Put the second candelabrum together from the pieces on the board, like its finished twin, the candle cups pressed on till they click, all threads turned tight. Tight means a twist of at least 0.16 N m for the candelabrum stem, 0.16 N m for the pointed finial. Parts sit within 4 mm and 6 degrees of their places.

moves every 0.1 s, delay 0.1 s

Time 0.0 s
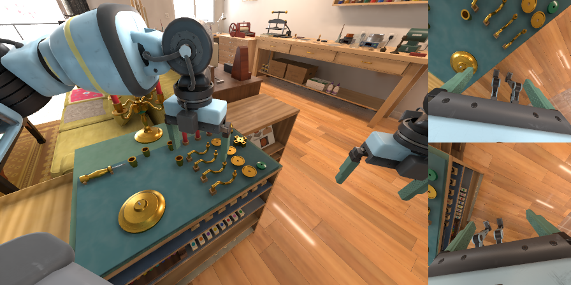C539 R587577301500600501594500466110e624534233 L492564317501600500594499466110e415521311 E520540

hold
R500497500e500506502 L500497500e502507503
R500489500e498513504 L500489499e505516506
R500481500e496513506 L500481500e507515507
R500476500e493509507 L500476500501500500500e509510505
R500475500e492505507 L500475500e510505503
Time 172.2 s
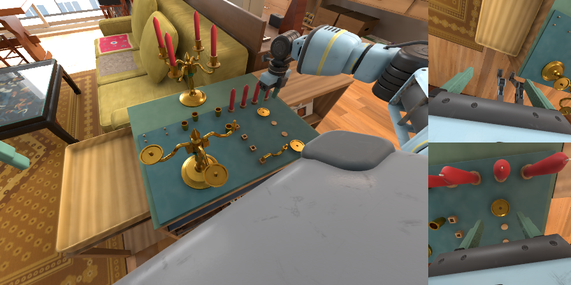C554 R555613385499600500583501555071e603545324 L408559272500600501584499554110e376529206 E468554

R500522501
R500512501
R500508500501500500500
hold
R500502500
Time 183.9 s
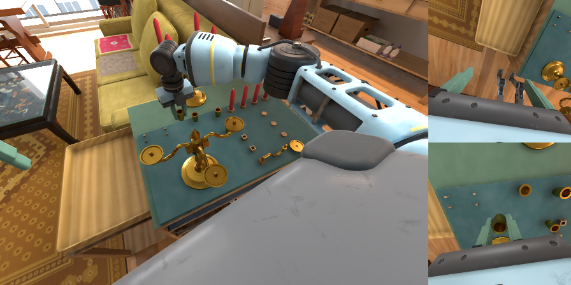C554 R467605354499600501583501555027e542546332 L408560272500600501584499554110e376529206 E468554

R495467460500500499500
R495470458500500499500
R494471456
R494472456500500499500
R494471456
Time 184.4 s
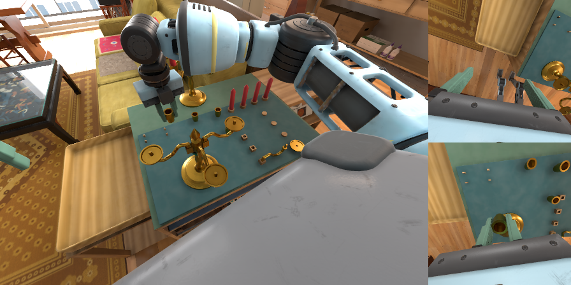C554 R464586333500600502583499555027e542536332 L408559272500600501584499554110e376529206 E468554

R494471456500500499500
R495471456e487481494
R495473457e484481493
R495476458500500499500e483482491
R495482462
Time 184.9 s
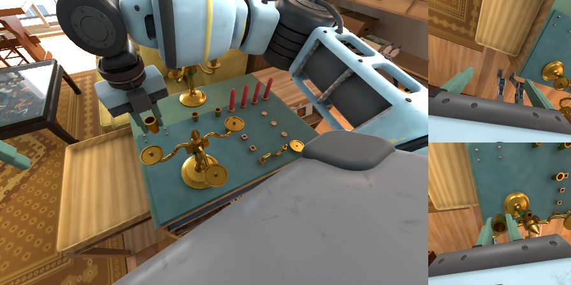C554 R462572309501600503583498555027e535528329 L408560272500600501584499554110e376529206 E468554

R496495476
R499507491500499500500
R500511499
R500507500500500500500
R500503500
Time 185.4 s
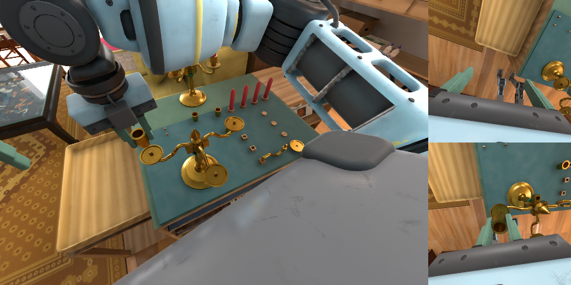C554 R461570298502600503583497556027e530525327 L408559272500600501584499554110e376529205 E468554

R500501500
R500501500
hold
hold
hold
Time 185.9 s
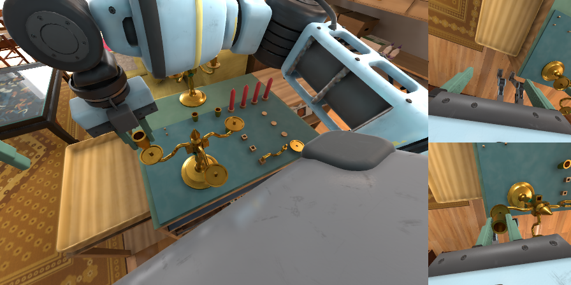C554 R461571298502600503583497556027e530526327 L408559272500600501584499554110e376529206 E468554

R501506498
R502512497
R502513498
R501510500
R501508500
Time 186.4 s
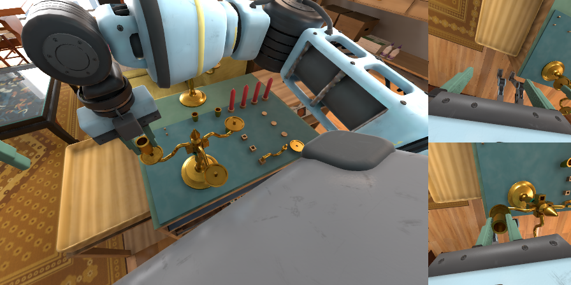C554 R461575297502600503583497556027e531528328 L408559272500600501584499554110e376529206 E468554

R501507500
R500507500
R500508500
R501509501
R501509501
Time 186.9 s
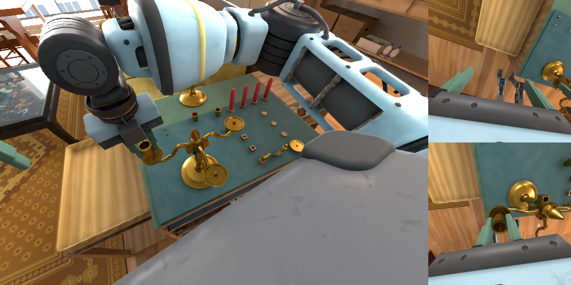C554 R461578297502600503583497556027e531530328 L408559272500600501584499554110e376529206 E468554

R501510501
R502511501
hold
hold
R501503501
R501500501
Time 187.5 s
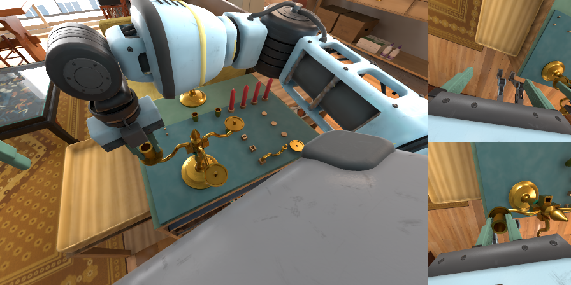C554 R461580298501600503583497556027e531532328 L408559272500600501584499554110e376529206 E468554

R501497501
R501496500
R500496500
R500496500
hold
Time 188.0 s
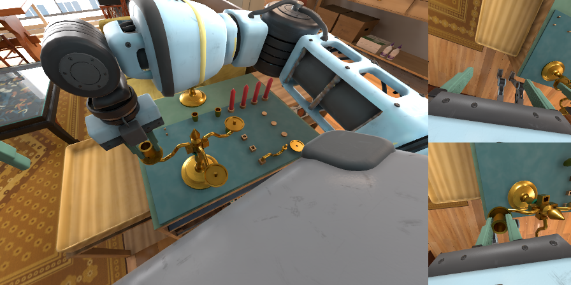C554 R462579297502600503583497556027e531531328 L408559272500600501584499554110e376529206 E468554

R499498500
hold
hold
hold
R500502499
R500504499500500500514
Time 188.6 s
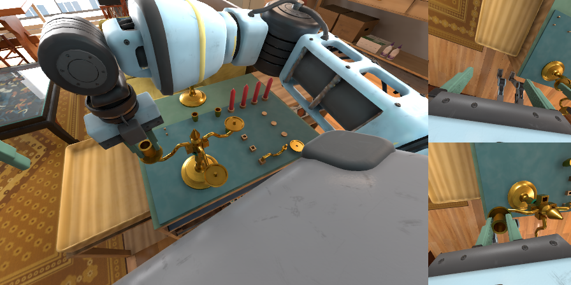C554 R461578298502600503583497555027e531531328 L408559272500600501584499554110e376529206 E468554

R500504500
hold
hold
hold
hold
R500490500
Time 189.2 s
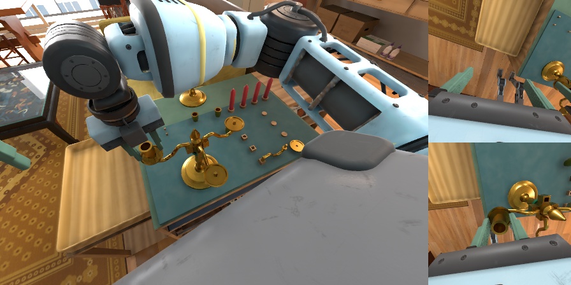C554 R462579297502600503583497555041e531531328 L408559272500600501584499554110e376529206 E468554

R501479500
R506470501500497500500e505481499 Le500501500
R515470504499492499497
R530481508499485499500
R545498512499478498500e542499512
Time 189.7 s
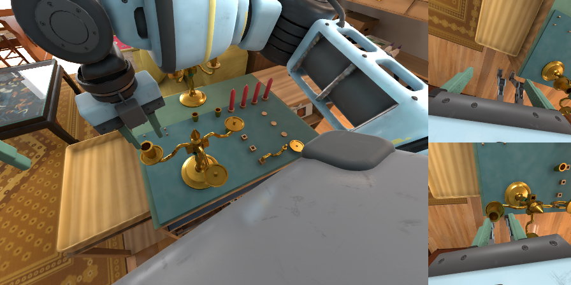C554 R466567299502600503578496562038e534525328 L408560272500600501584499554110e376530206 E468554

R552507514498475498500e550503512
R554508514498474497496
R553508514499474497500
R553509514499474498500
R553509514498474497500
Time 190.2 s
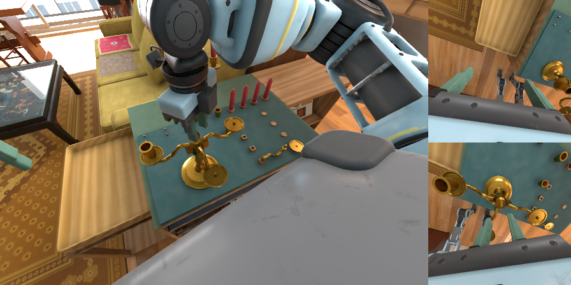C554 R494571307504600503541495591034e559529334 L408560272500600501584499554110e376530206 E468554

R553509514498474497496
R552510514498474497500e556510490
R552512514499475498500e556508484
R550517513499476498500
R547523512499477498496
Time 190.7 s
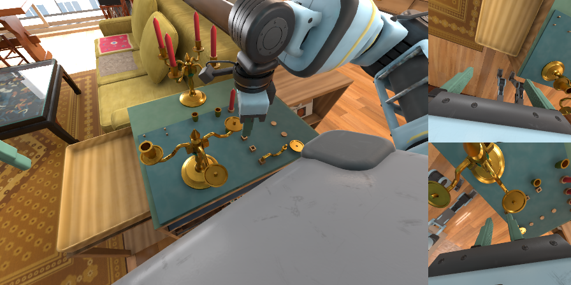C554 R522577315507600503495497600030e590535330 L408560272500600501584499554110e376530206 E468554

R543531512499479497500
R538537511499481498500
R530543508499485498500
R523546506500489499500
R516548504500492499500
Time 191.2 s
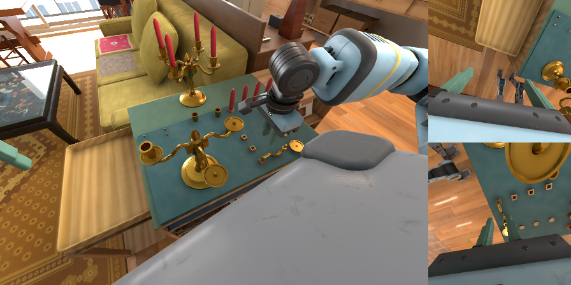C554 R542596320509600504461500592026e613542317 L408560272500600501584499554110e375530206 E468554

R510545503500495500500
R504534501
R502522500
R500513500
R500508501
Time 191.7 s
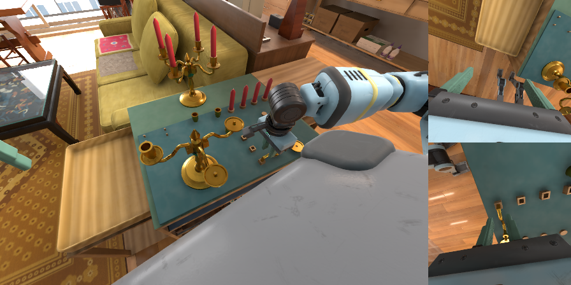C554 R546615321509600504456500590026e617547313 L408560272500600501584499554110e376530206 E468554

R500504500
hold
hold
R500500500
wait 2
R500508500500499499500
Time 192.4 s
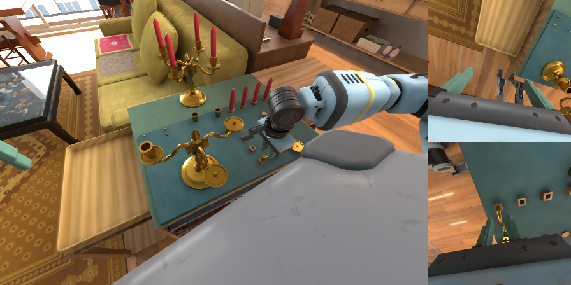C554 R545616321509600505456500590026e617548313 L408560272500600501584499554110e376530206 E468554

R501515500
R501517500
R501515501e498501502
R500509500
hold
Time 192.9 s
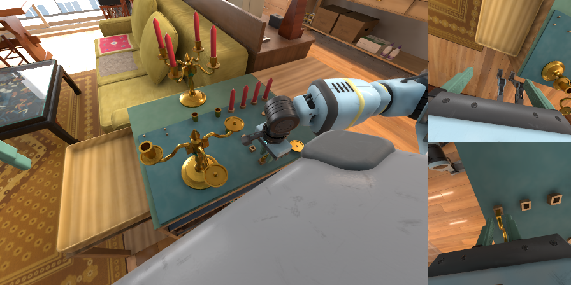C554 R546623321509599505455500589026e616549314 L408560272500600501584499554110e376529206 E468554

R500500500
R500500500500500500474
hold
hold
hold
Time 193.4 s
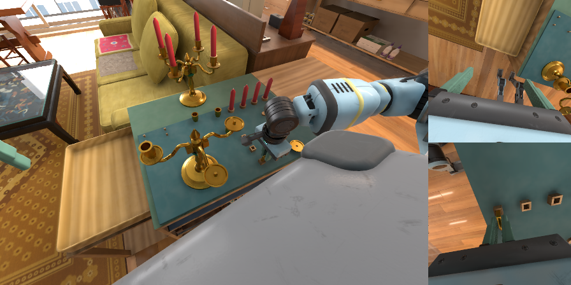C554 R546623321509599505455500589009e616549314 L408559272500600501584499554110e376530206 E468554

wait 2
R500491500
R499479500
R498466502500499500500
R495457504500497500500
R490453509500494500500
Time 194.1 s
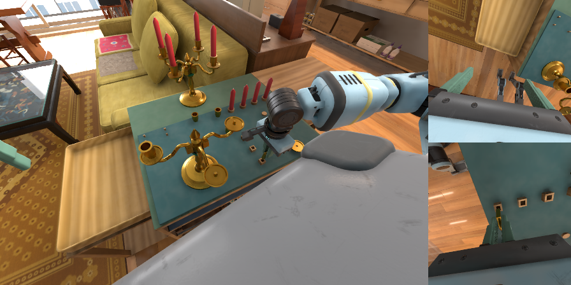C554 R545615321509599505454500589009e617547314 L408559272500600501584499554110e376530206 E468554

R485454513500490500500
R478459519500485499500
R472465525501480499500e471490521
R467474529501477499500e467491522
R463480530501475500500e464494521
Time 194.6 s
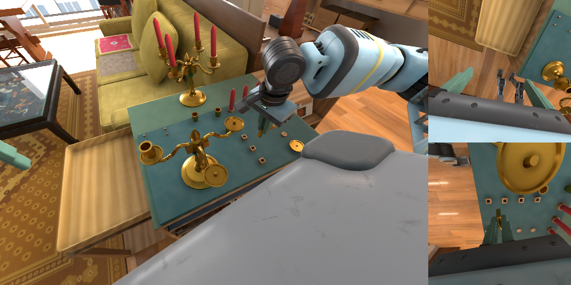C554 R536592330508599507435500576009e609542320 L408559272500600501584499554110e376530206 E468554

R459484527502472500500e461496520
R456483521502469500500e460495518
R454483508502467500500e460493515
R453482495503466500500e463490512
R455484483503467500500
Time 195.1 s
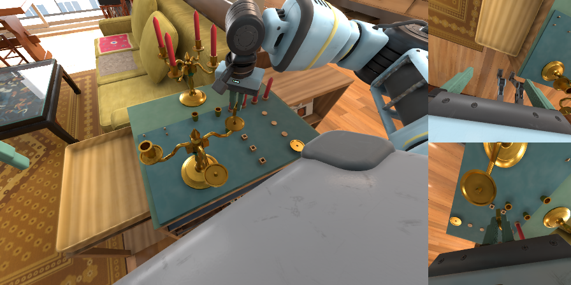C554 R513582341504599513405499532009e588538330 L408559272500600501584499554110e376529206 E468554

R458485473502469500500
R462485467502471501500
R465487464502473501500
R467491465501475500500
R471496469501478500500e471493501
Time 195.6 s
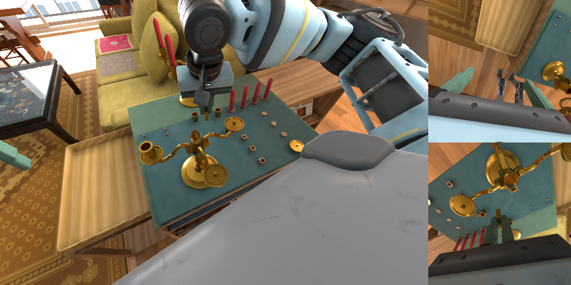C554 R492574327495598517403499475009e569535334 L408560272500600501584499554110e376530206 E468554

R482504481500486500500
R494510493
R500511499
R500507500501500501500
hold
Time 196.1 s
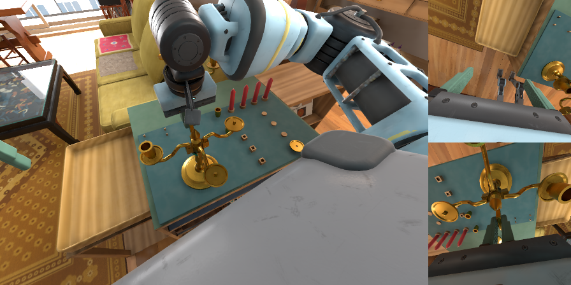C554 R484577318491598516411499455009e561535334 L408560272500600501584499554110e376530206 E468554

R500501500
hold
hold
hold
R501506500499500500500
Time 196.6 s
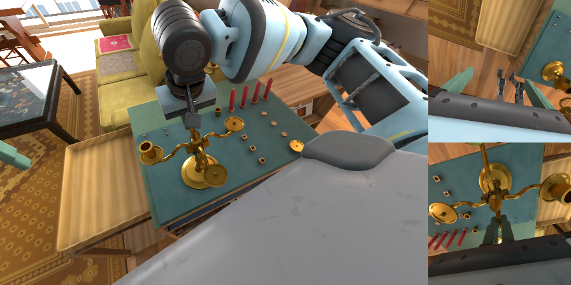C554 R484577318491598517411499455009e561535334 L408560272500600501584499554110e376530206 E468554

R501511500
R501511500499500499500
R500509500
R500509500
R500509500
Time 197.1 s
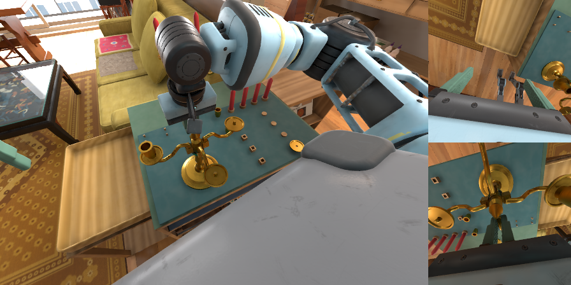C554 R484582318492598515411499455009e561538335 L408560272500600501584499554110e376530206 E468554

R501510500
R500509500
R500505500
hold
R500501500
hold
R500502500500500500513
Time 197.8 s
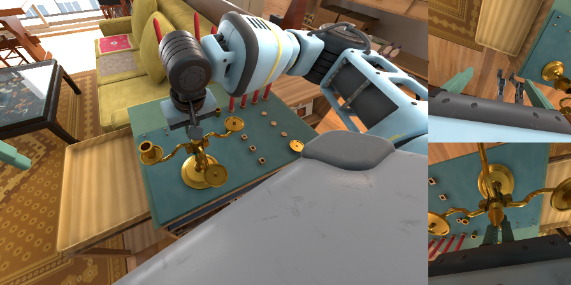C554 R484586318491598515411499455009e562540335 L408560272500600501584499554110e376530206 E468554

hold
hold
hold
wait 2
R500489500
R502479502500502500503
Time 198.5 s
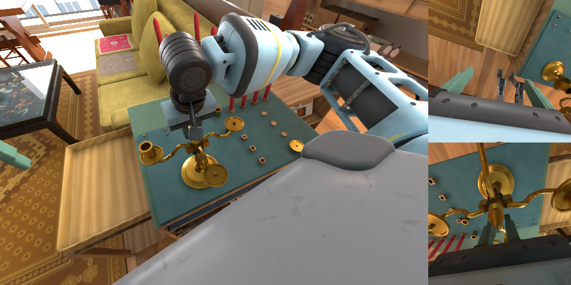C554 R484587318491598515411499455022e562541335 L408560272500600501584499554110e376530206 E468554

R509476510501508500500
R519481520502517500507
R529496529502525500500
R536511535503530499505e531502497
R540519536503533498500e531504496
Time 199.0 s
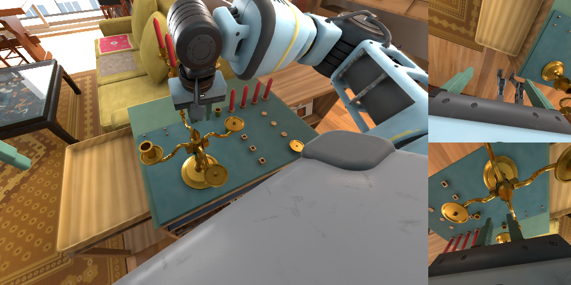C554 R491578326495598519403500476030e568537334 L408560272500600501584499554110e376530206 E468554

R541520535503535499506
R543521532503535499500
R545520529504535498505
R548521523504537497500
R549521517503537497506
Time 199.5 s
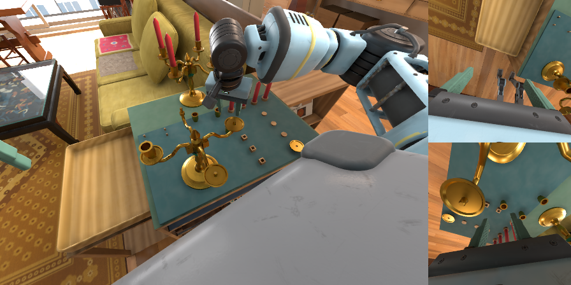C554 R514589344511597522408502540046e585541331 L408560272500600501584499554110e376530206 E468554

R551521512503537497500
R552521507503538497506e530505487
R552520500502537497500e528503486
R553520495501536496505e529503484
R552520490501535496500e529504482
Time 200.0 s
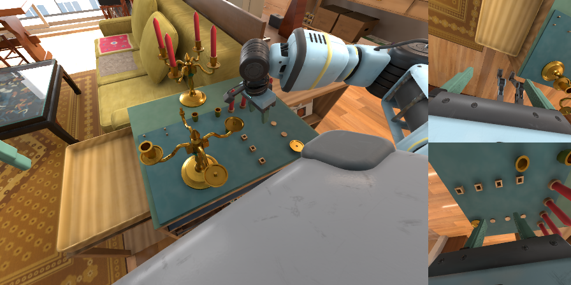C554 R541600350529595512456502590058e601545325 L408560272500600501584499554110e376530206 E468554

R551520486501535496505e530502480
R550519482501534496500
R549519481501533496504
R545521481501530497500
R539523484500526497500
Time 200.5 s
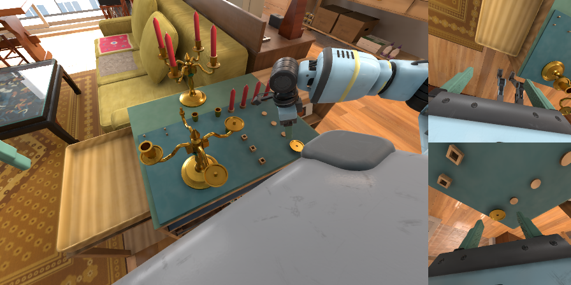C554 R569611342537593491520501598072e617545314 L408559272500600501584499554110e376530206 E468554

R524521490500516498500
R508517496500506500500
R501511500
R500507501500500500500
R500504500
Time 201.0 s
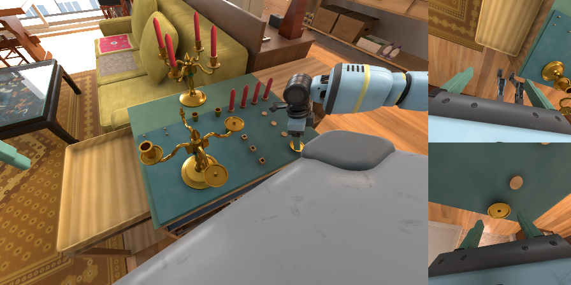C554 R580621338535592482544501590072e623546308 L408559272500600501584499554110e376530206 E468554

hold
R500500500
hold
hold
R502508499
R503515499
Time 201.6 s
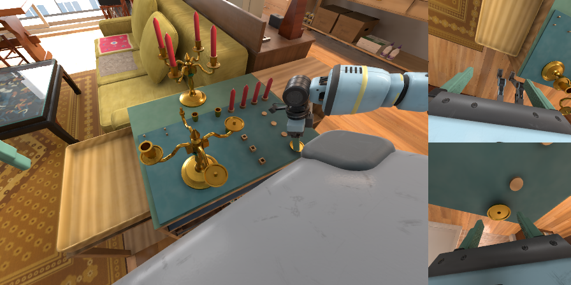C554 R580622338535592482544500590072e622546308 L408559272500600501584499554110e376530206 E468554

R503517498
R503515499
R502510499
hold
hold
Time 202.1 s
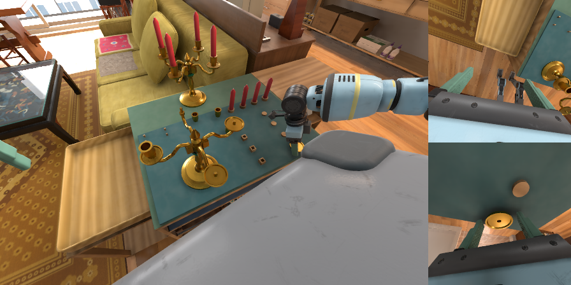C554 R581630337535592482544501590072e622547309 L408559272500600501584499554110e376530206 E468554

R500500500500500500473
hold
hold
hold
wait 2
R499490500
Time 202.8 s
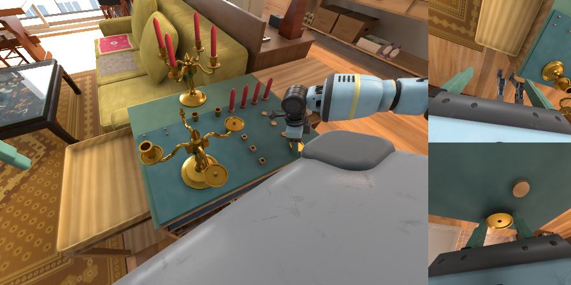C554 R581630337535592482544501590054e622548309 L408559272500600501584499554110e376530206 E468554

R497480501500501500500
R487472504500504500500
R475469507500507499500
R464471510500510499500e478499521
R457476512500512499500
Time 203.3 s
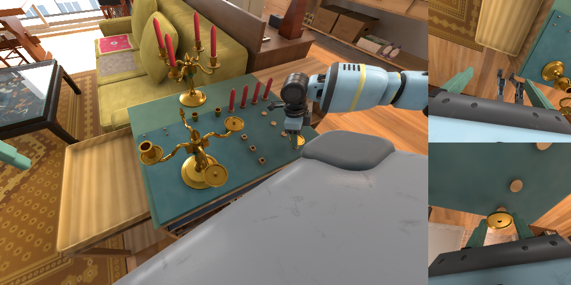C554 R576619339534592480549500587054e620546311 L408559272500600501584499554110e375530206 E468554

R455478512499513500500
R454479510499513500500
R453478509500513500500
R452478508500513500500
R453478506500513500500
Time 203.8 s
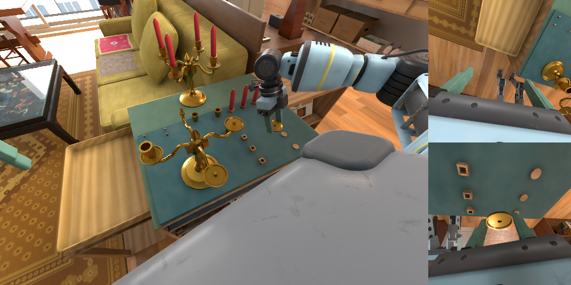C554 R552607344529591472568500573054e604547323 L408560272500600501584499554110e376530206 E468554

R453478504500513500500e464490517
R452478503500513500500e464485515
R452477501500513500500e465483512
R453478499499513500500e464483510
R453478497499513500500e464486508
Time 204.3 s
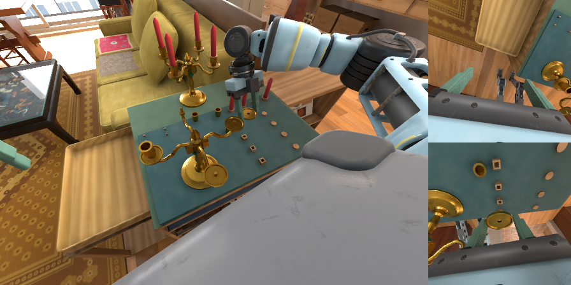C554 R526594346522591465584500554054e584542332 L408559272500600501584499554110e376530206 E468554

R452478495500514500500e465490506
R452478494500514500500e465490504
R453477492500513500500
R453478491500513500500
R453479489500513500500
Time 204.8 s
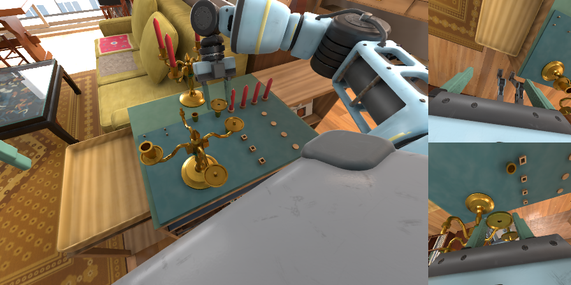C554 R500582343513590460595500531054e565536335 L408560272500600501584499554110e376530206 E468554

R453479488499513500500
R455482488499512501500
R461489490500511500500
R476500494500507500500
R491509498e496502499
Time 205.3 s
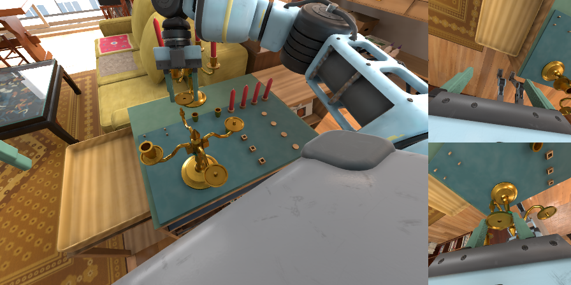C554 R476573337504590457600500508054e546533333 L408560272500600501584499554110e376530206 E468554

R499511500e502501500
R501507500e503501500
hold
R500502500
hold
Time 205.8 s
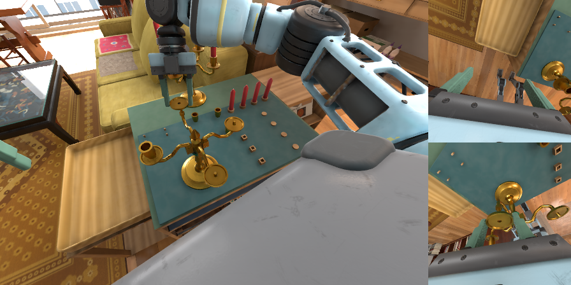C554 R474576336502590456600500506054e545533333 L408560272500600501584499554110e376530206 E468554

hold
hold
R501504500501500500500
R502508500
R502509501
R501507501
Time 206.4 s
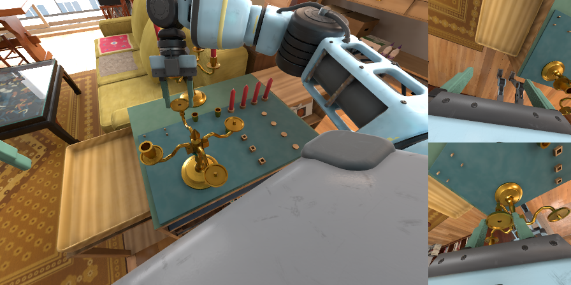C554 R474578336503590457600500506054e546534333 L408560272500600501584499554110e376530206 E468554

R500507500
R500508499
R500509499
R500508500
R500505500
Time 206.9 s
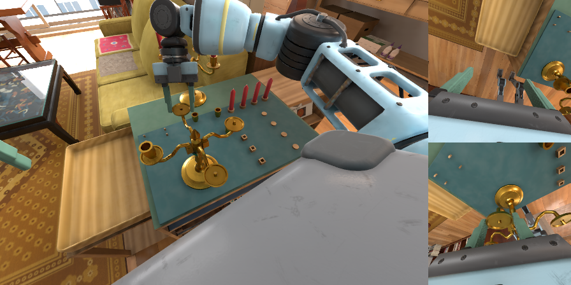C554 R475583336502590457600500506054e546536333 L408560272500600501584499554110e376530206 E468554

hold
hold
R500500500500500499514
hold
R500500500500500500500
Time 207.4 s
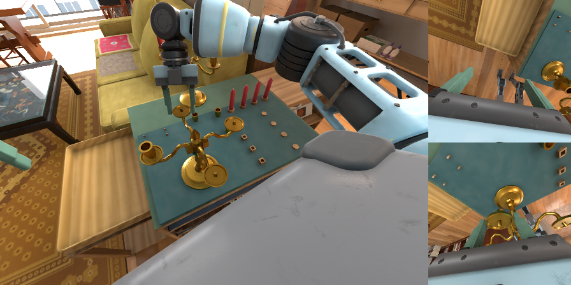C554 R475584336503590457600500506065e546537333 L408560272500600501584499554110e376530206 E468554

hold
hold
hold
R500490500
R501479501501500500497
R506470506504497501500
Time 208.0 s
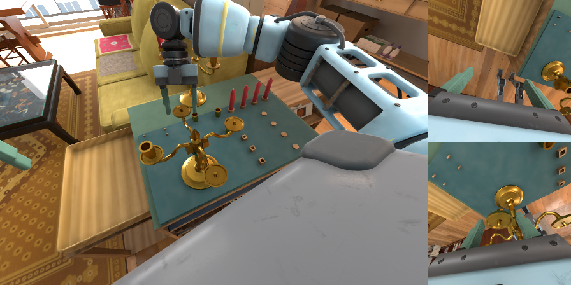C554 R475582336503590457600500506068e546536333 L408560272500600501584499554110e376530206 E468554

R514470514507494502493
R526481528514488503500e522481502
R533494540520483504493e532485501
R523502548524481506500
R506506552524480508495
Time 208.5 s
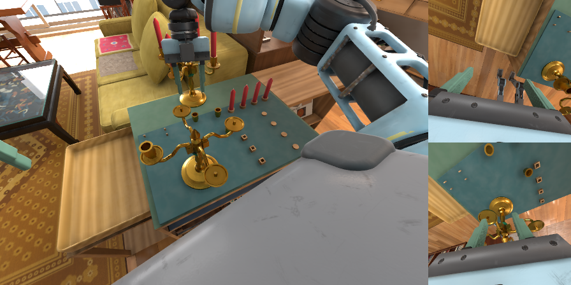C554 R485571347504597477597502523052e555528333 L408560272500600501584499554110e376530206 E468554

R490517548521482508500
R481531539517486508500
R481544528513490506500e495519502
R486550520509493504497e494522502
R490554512506496503500e497525501
